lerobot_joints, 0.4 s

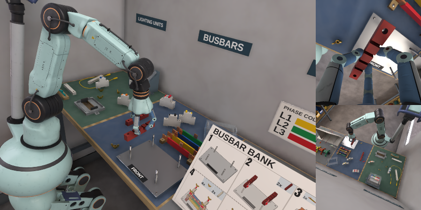R joints 60 3 108 12 61 22, 224 -349 134, 4 -3 -100, 6 -100 3, 32, tips 0 -20 150, 23 13 146, -23 13 147. Torso joints 152. Base. Camera -229 -891 654, 61 62 -50, 74 -66 9
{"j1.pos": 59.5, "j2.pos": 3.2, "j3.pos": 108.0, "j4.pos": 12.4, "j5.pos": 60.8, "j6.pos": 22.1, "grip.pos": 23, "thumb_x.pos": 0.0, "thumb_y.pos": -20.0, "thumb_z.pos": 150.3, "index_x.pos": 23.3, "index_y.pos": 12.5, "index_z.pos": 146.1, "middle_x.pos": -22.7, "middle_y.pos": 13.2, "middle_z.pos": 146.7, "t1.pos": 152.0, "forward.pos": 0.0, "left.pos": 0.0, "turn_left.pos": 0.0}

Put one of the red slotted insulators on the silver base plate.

{"j1.pos": 61.1, "j2.pos": 7.1, "j3.pos": 103.7, "j4.pos": 11.0, "j5.pos": 63.4, "j6.pos": 23.7, "grip.pos": 13, "thumb_x.pos": 0.0, "thumb_y.pos": -8.9, "thumb_z.pos": 146.4, "index_x.pos": 21.2, "index_y.pos": 5.5, "index_z.pos": 144.6, "middle_x.pos": -20.6, "middle_y.pos": 5.6, "middle_z.pos": 144.9, "t1.pos": 152.1, "forward.pos": 0.0, "left.pos": 0.0, "turn_left.pos": 0.0}
